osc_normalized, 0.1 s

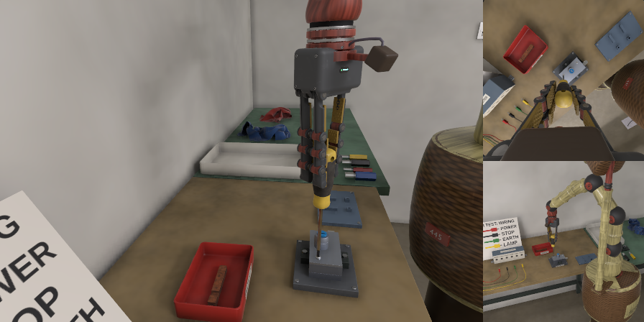R 525 52 224, 0 0 -100, -93 -36 0, 31. Camera 753 448 412, -22 -91 -36, -97 25 -4

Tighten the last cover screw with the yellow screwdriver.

[-0.002, -0.001, 0.003, -0.001, 0.015, 0.302, 0.99]
